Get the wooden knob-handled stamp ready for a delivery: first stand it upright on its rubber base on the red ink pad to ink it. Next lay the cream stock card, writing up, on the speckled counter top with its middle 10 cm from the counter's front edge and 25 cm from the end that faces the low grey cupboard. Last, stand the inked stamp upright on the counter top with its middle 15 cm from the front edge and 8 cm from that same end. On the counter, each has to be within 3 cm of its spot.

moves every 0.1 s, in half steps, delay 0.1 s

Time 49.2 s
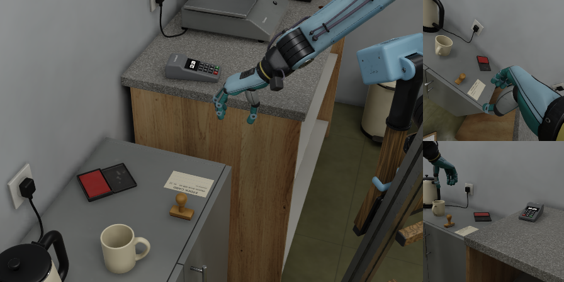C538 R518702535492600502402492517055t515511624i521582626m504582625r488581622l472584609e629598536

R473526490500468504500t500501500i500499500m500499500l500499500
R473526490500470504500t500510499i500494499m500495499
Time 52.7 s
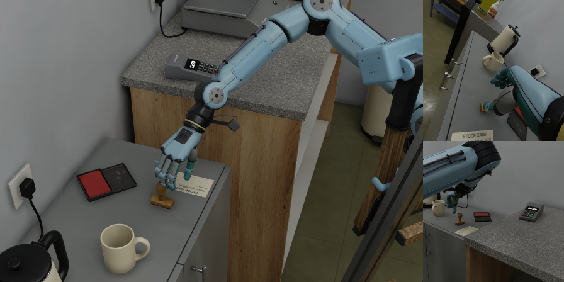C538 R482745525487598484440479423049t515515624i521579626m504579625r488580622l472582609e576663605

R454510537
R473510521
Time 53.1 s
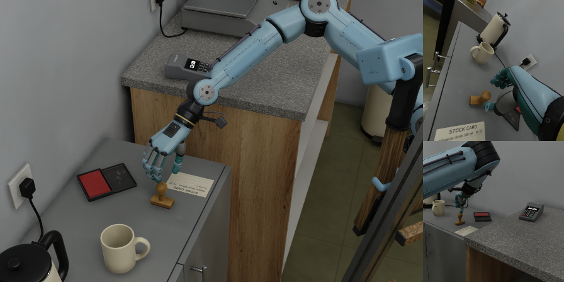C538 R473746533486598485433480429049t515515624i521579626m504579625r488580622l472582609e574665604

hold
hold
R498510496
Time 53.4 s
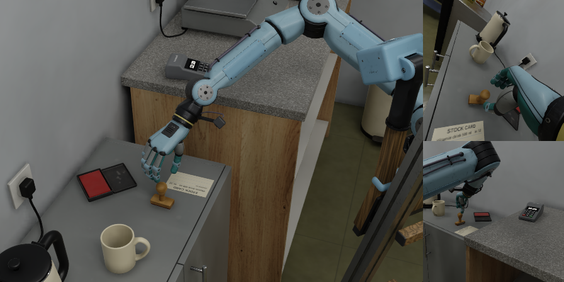C538 R473746533486598485433479429049t515515624i521579626m504579625r488580622l472582609e574665604

R494524494t500502500i500498500m500498500r500498500l500499500
R491540492t500503500m500499500r500497500l500497500
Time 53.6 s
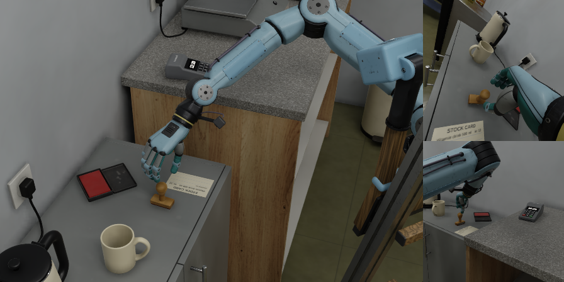C538 R473747533486598485433479429049t515515624i521579626m504579625r488580622l472582609e574665604

R490546494t500508499i500496499m500498499r500497500
R491546492t499500500i500499500m500499500
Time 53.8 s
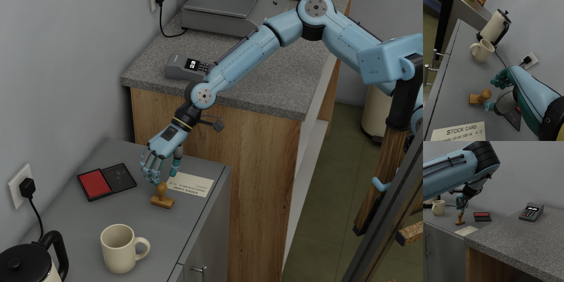C538 R472751532486598485433480429046t515517624i521577626m504578625r488578622l472580609e571669604

R493536493t500504500i500497500m500498500r500495500l500496500
R499524494t500499500i500499500m500499500r500499500l500499500
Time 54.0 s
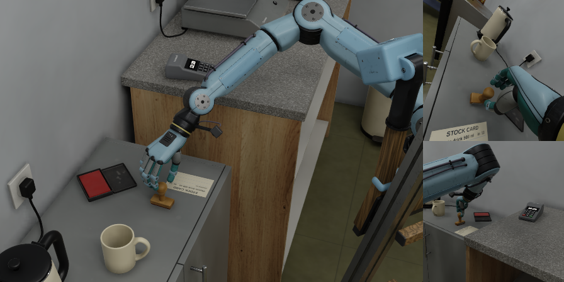C538 R471754532486598485433480429041t515520624i521576625m504577625r488577622l472579609e571670603

Rt500504500i500496500m500496500r500496500l500497500
Rt500506500i500493500m500493500r500495500l500495500
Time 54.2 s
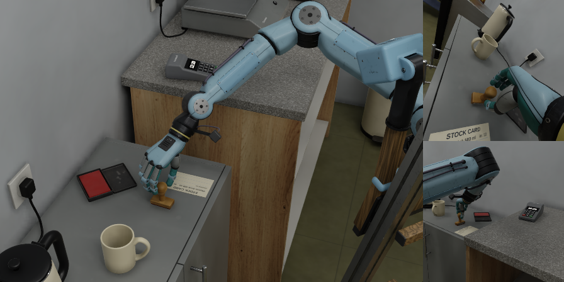C538 R470757532486598485433480429040t515520624i521574625m504576625r488575622l472577609e570672603

R501498498t500509500i500491500m500491500r500491500l500491500
Rt500503500i500495500m500495500r500495500l500496500
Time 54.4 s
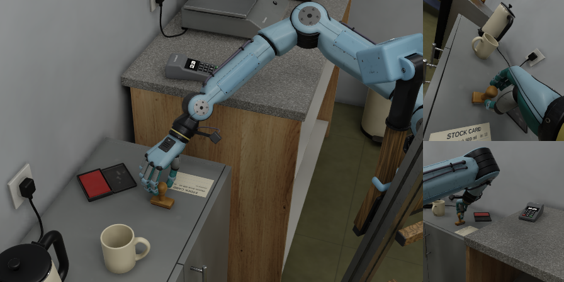C538 R470757532486598485433479429035t515522624i521572625m504573625r488573622l472575609e569672603

Rt500503500i500495500m500495500r500495500l500495500
Rt500501500i500499500m500501500r500496500l500495500
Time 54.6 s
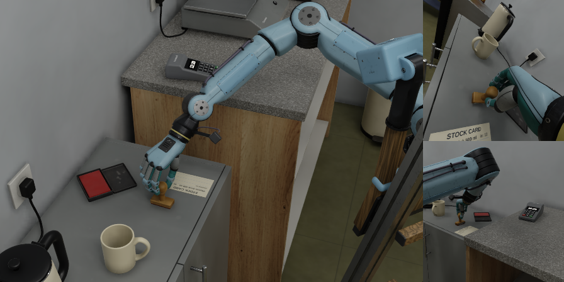C538 R470757531486598485433480429027t515526624i521568626m504568625r488567622l472570609e569672603

Rt501507499i500496499m500499500r500496500l500494500
Rt501513497i500494498m500499499
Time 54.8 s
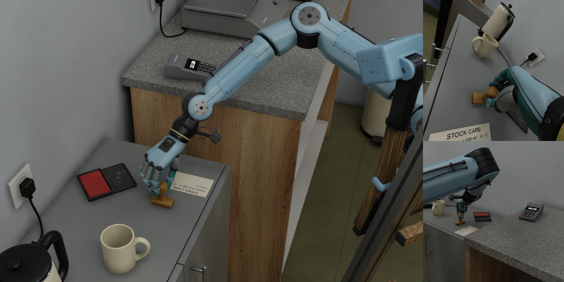C538 R470757531486598485433480429026t515525624i521567626m504567625r488565622l472568609e569672603

R503494499t501514496i500493498m500497499
R502478501499502502500t501514497i499490498m500496499r500499500
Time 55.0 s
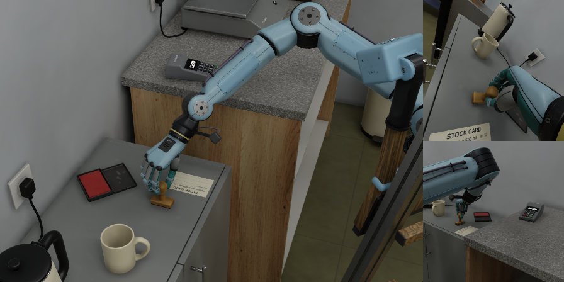C538 R470757531486598485433480429024t515528624i521567625m504567625r488563622l472564609e569672603

R495458504499506502500t502511497r500498500l500499500
R468438513500518500500i499490497m500496499l500498500
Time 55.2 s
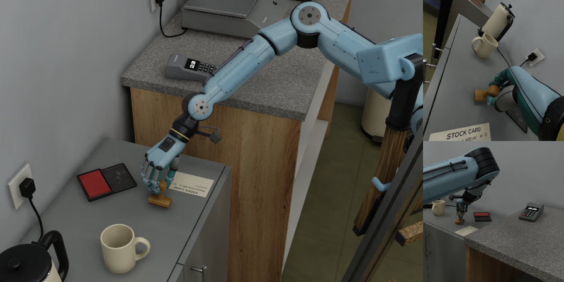C538 R470757532486598485433479429020t515531623i521566625m504566625r488563622l472564609e570672603

R437432522500532500500t502511497i500489497m500496499r500497500l500498500
R398448531500548500500t501506499i500492498m500498500
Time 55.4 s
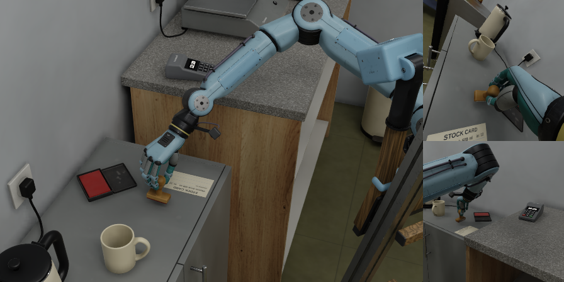C538 R469752532485598485430479431020t515530624i521566626m504565625r488561622l472563609e570668602

R370468539502560501500
R351482544502568501500t501509498i499492498
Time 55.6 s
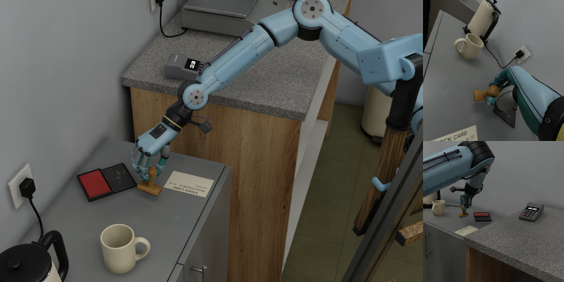C538 R461747535484598487422479440020t515530624i521565625m504564625r488560622l472562609e568663596

R346486543502570501500
R355490540501560503500t502511497i499492498m500498499r500499500l500499500
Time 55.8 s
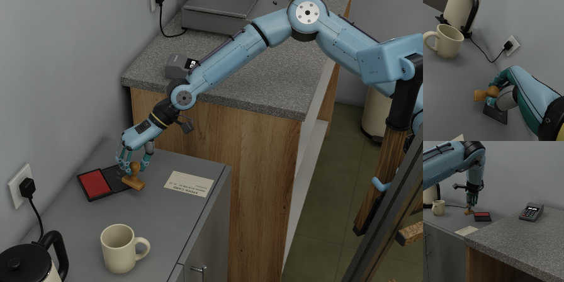C538 R446746540482598491410480461020t515529624i521565625m504564625r488559622l472562609e559659578

R373498534502546504500t502510497
R403508527502530504500t502509498i500493498
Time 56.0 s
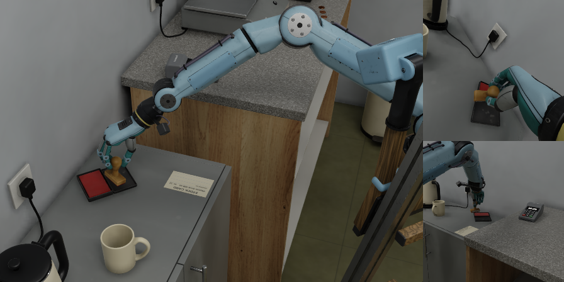C538 R436746543481598494406480474020t515529624i521565625m504564625r488559622l472562609e556660572

R432514519t501508499m500498500
R460510511t501507498
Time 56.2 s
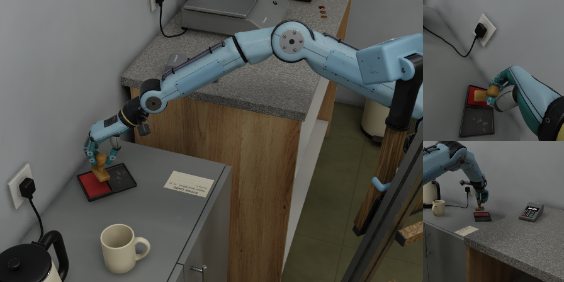C538 R427746546480598496404480483020t515530624i521565625m504564625r488558622l472561609e552666564

R482506506m500499500
Rt501507498i499494499
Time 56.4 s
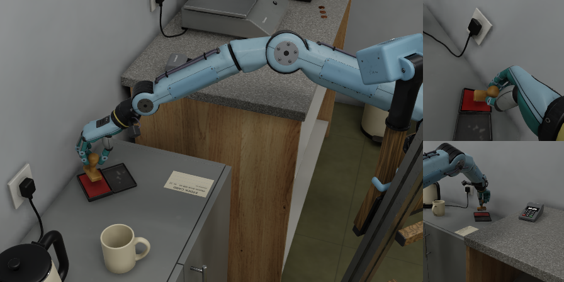C538 R422748547480598497403479486020t515529624i521565625m504564625r488558622l472561609e549671562

Rt501506499i499495499
Ri499494499
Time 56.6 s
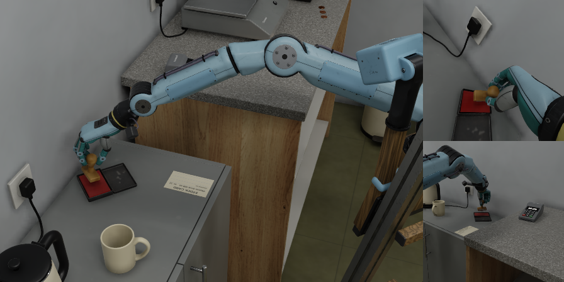C538 R421748547479598497403479486020t515529624i521565625m504564625r488558622l472561609e549673562

R503496499
R503502499500502496500t501505499i500495499
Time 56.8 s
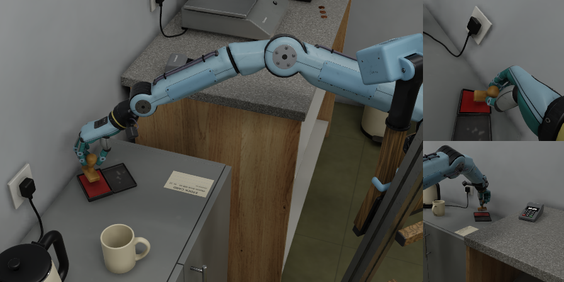C538 R421748547479598497403479486021t515529624i521565626m504564625r488558622l472561609e549673562

R500514500503502488500t501504499m501500500
R497524501503500480500i500496499
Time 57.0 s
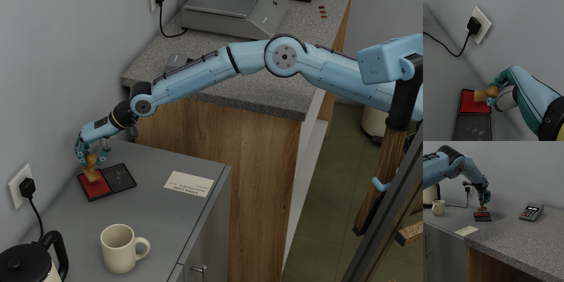C538 R422748547480598497403480486021t515529624i521565626m504564625r488558622l472561609e549673561

R497528501504500479500t500503499
R500528500502500485500
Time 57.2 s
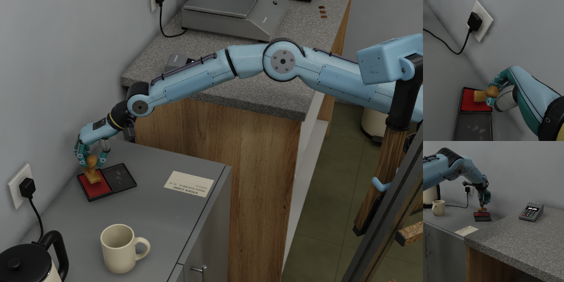C538 R421750548485599498402485486021t515528624i521565626m504564625r488558622l472561609e547676560

R503524499501500491500
R503516499t500502500i500498500
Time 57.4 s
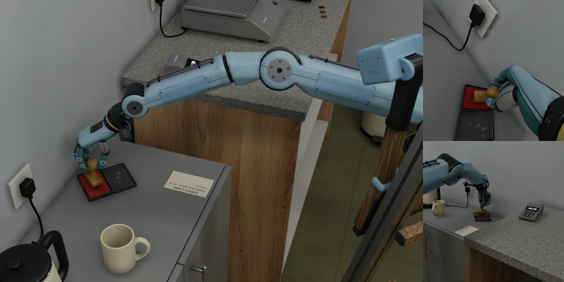C538 R421753548490600499401490486022t515528624i521565626m505564625r488558622l472561609e546681558

Rt501500500i500501500
R503498499m500501500r500501500l500501500
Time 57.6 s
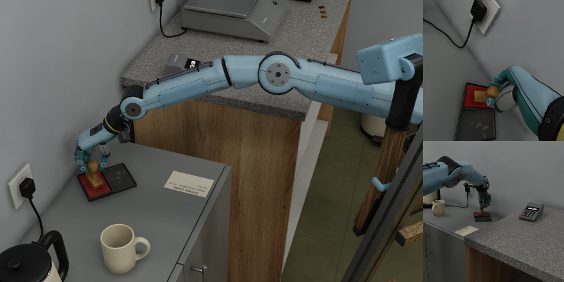C538 R421755548492600499401492486021t515528624i521564626m505564625r488558622l472561609e545683558

Rt500499500
R503496499t500499500i500501500m500502500r500502500l500502500
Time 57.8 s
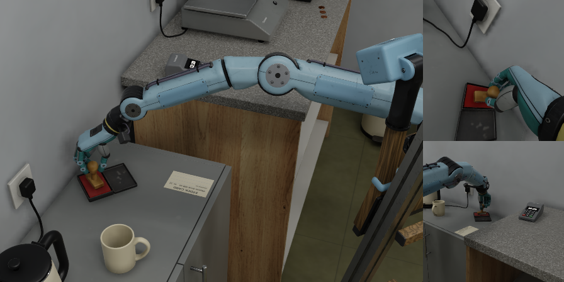C538 R421755548492600499401492486022t515527624i521565626m505564625r488559622l472561609e545683558

Rt500498500i500502500m500502500r500502500l500502500
Rt500495500i500505500m500505500r500506500l500506500
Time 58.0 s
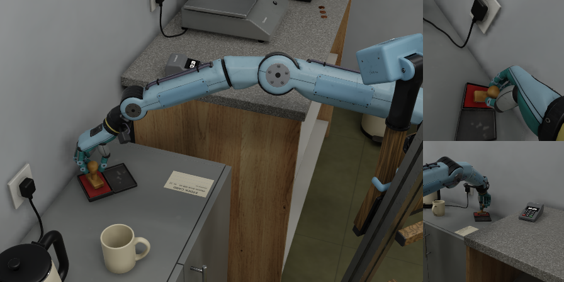C538 R421755548492600499401492486024t515527624i521566626m505566625r488560622l472563609e545683558

Rt500492500i500508500m500508500r500512500l500511500
Rt500492500i500509500m500509500l500514500
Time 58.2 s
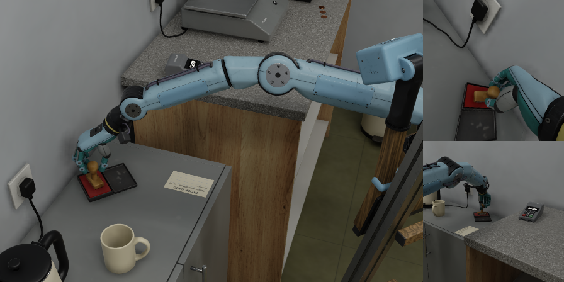C538 R421755548492600499401492486030t515524624i521569626m505569625r488563622l472566610e545683558

Rr500510500l501511500
Rr500507500
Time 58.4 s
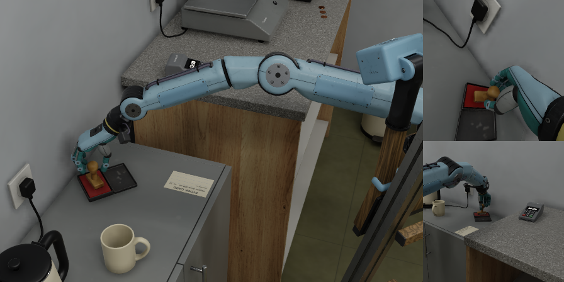C538 R421755548492600499401492486041t515519624i521575626m505575625r488571622l472576610e545683558

hold
R503492499
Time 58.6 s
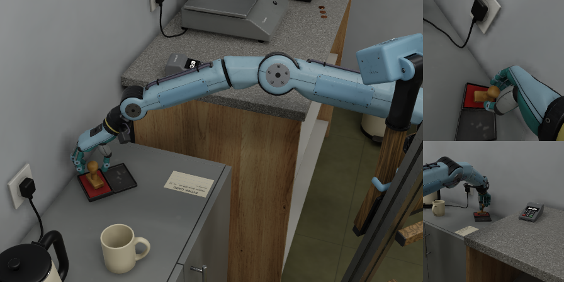C538 R421755548492600499401492486044t515517624i521577626m504576625r488576622l473579610e545683558

R503476499
R506456499i500499500
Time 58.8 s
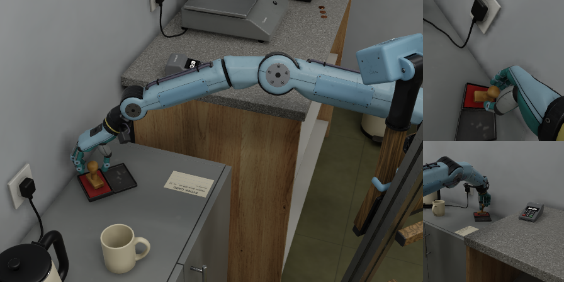C538 R421755548492600499401492486044t515517624i521577626m504576625r488577622l473579610e545683558

R507430500502498501500
R520420503503494499500
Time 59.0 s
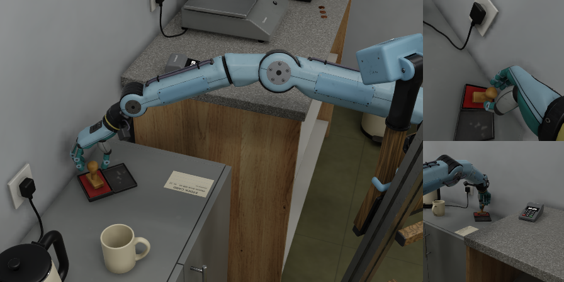C538 R422751548492600499401492486044t515517624i521576626m504576625r488577622l473579610e546681558

R550432510508480498500
R583454521515464498500
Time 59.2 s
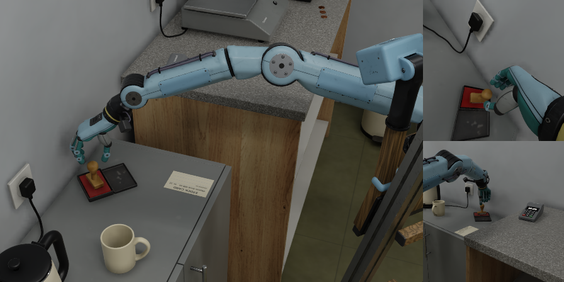C538 R423745548492600500402492484044t515517624i521576626m504576625r488577622l473579610e547677558

R615478531522448499500
R635496537528438501500e580410618
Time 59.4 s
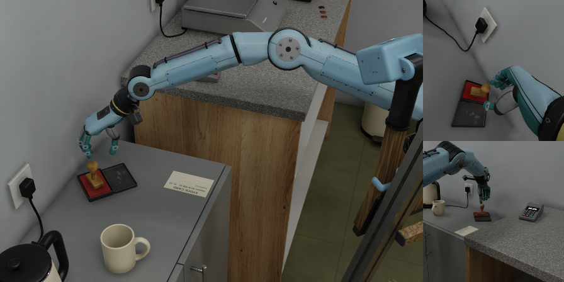C538 R433741551492600505405494469044t515517624i521576626m505576625r488577622l473579610e553664567

R647506539529432502500e587424622
R652510540530430505500
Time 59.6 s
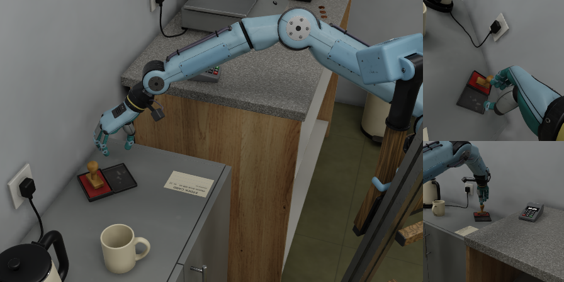C538 R442742554491599510410497456044t515517624i521576626m505576625r488577622l473579610e557660572

R652514540528430508500
R643524539526430511500
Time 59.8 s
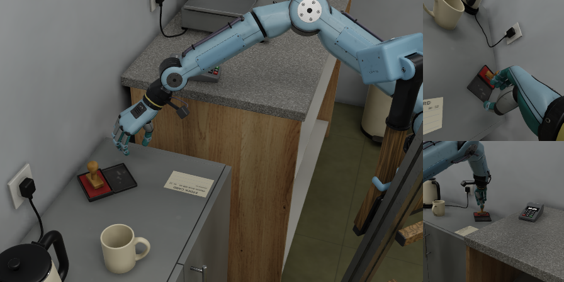C538 R454743557487598517421500438044t515517624i521576626m505576625r488577622l473579610e564654582

R619546536525434513500
R586568528520440513500
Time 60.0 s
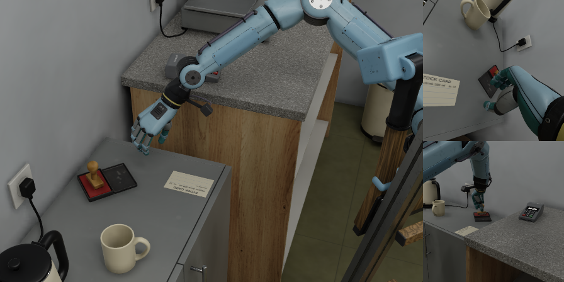C538 R465745561479595521435503424044t515517624i521576626m505576625r488577622l473579610e572651591

R547588520516450512500
R516590512511460512500
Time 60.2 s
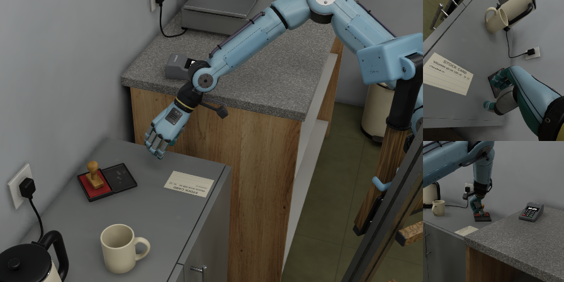C538 R472751563472593523449506414044t515517624i521576626m505576625r488577622l473579610e577653600

R500578507508472510500
R495556504506480506500
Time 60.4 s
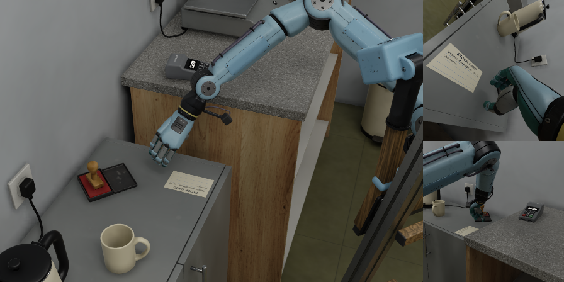C538 R473759564466591523459507409044t515517624i521576626m505576625r488577622l473579610e578660605

R497530501
hold
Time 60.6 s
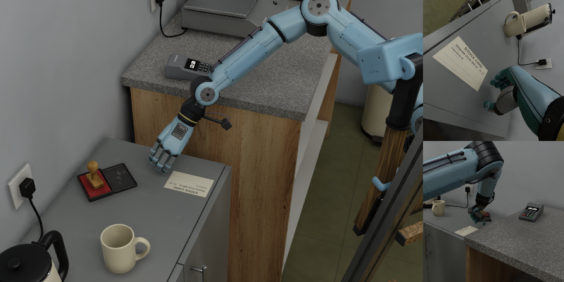C538 R472763565463590522463508407044t515517624i521576626m505576625r488577622l473579610e577666608

R501502498
hold
